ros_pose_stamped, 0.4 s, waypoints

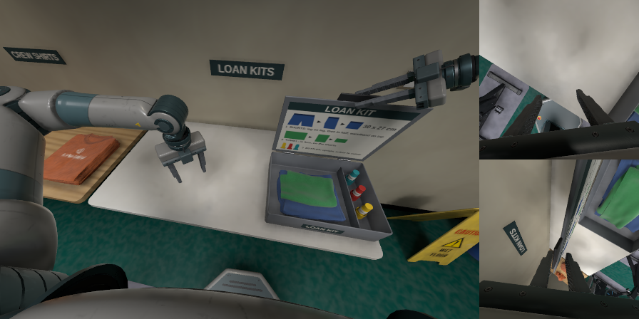R 658 -317 464, 38 69 -61, -87 5 -49, 29. L 450 223 257, 8 6 -100, 61 -79 0, 80. Base. Head 7 49. Camera 133 8 725, 65 8 -75, 12 -99 0
right_pose: {position: {x: 0.6575, y: -0.3168, z: 0.4644}, orientation: {x: -0.685, y: 0.579, z: 0.086, w: 0.433}}
right_gripper: {position: 0.0289}
left_pose: {position: {x: 0.4503, y: 0.2226, z: 0.2571}, orientation: {x: -0.945, y: -0.322, z: -0.046, w: 0.016}}
left_gripper: {position: 0.0798}
base: {forward: 0.0000, left: 0.0000, turn_left: 0.000}
head: {pan: 0.121, tilt: 0.851}

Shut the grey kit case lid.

right_pose: {position: {x: 0.5934, y: -0.3141, z: 0.4447}, orientation: {x: -0.688, y: 0.564, z: 0.068, w: 0.452}}
right_gripper: {position: 0.0290}
left_pose: {position: {x: 0.4503, y: 0.2226, z: 0.2573}, orientation: {x: -0.945, y: -0.322, z: -0.047, w: 0.016}}
head: {pan: 0.121, tilt: 0.850}
